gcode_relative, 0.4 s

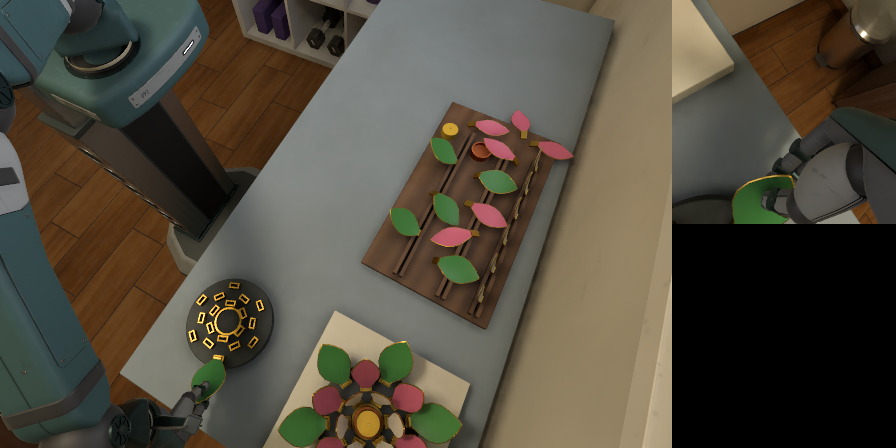R 493 -425 74, -12 59 -80, 17 -78 -60, 2, tips 15 37 124, 21 53 126, 4 55 125. Base. Camera 701 -266 710, -21 32 -92, 89 46 -4

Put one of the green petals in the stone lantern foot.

G91 G1 X0.0 Y0.0 Z0.0 A0.0 B0.0 C0.0 S15.5
M100 (thumb) -0.2 -5.9 0.2
M100 (index) -0.1 9.2 0.2
M100 (middle) -0.1 7.1 0.4
